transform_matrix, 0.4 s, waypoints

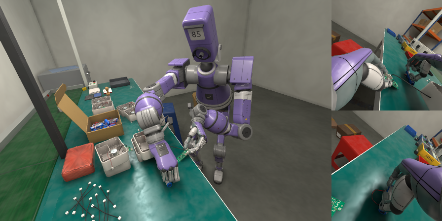R 739 8 17, 0 0 -100, 63 78 0, 9, tips 17 29 106, 18 63 108, 6 43 74, -10 40 65. L 585 19 28, 83 -42 -37, -45 -89 1, 7, tips 16 -42 124, 15 -75 126, 5 -54 123, -10 -40 66. Camera 1087 201 479, -79 -42 -45, -42 90 -9
right matrix: -0.776 0.631 0.002 0.739 0.631 0.776 0.000 0.008 -0.002 0.002 -1.000 0.017; gripper: 0.009; thumb: 0.017 0.029 0.106; index: 0.018 0.063 0.108; middle: 0.006 0.043 0.074; ring: -0.010 0.040 0.065
left matrix: 0.334 -0.452 0.827 0.585 -0.158 -0.892 -0.424 0.019 0.929 0.011 -0.369 0.028; gripper: 0.007; thumb: 0.016 -0.042 0.124; index: 0.015 -0.075 0.126; middle: 0.005 -0.054 0.123; ring: -0.010 -0.040 0.066

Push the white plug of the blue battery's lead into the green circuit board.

right matrix: -0.782 0.624 0.002 0.740 0.624 0.782 0.000 0.009 -0.002 0.002 -1.000 0.007; gripper: 0.004; thumb: 0.018 0.033 0.105; index: 0.018 0.057 0.106; middle: 0.006 0.043 0.072; ring: -0.010 0.040 0.064
left matrix: 0.335 -0.452 0.827 0.585 -0.158 -0.892 -0.424 0.020 0.929 0.011 -0.370 0.028; gripper: 0.000; thumb: 0.016 -0.049 0.121; index: 0.015 -0.071 0.126; middle: 0.005 -0.053 0.123
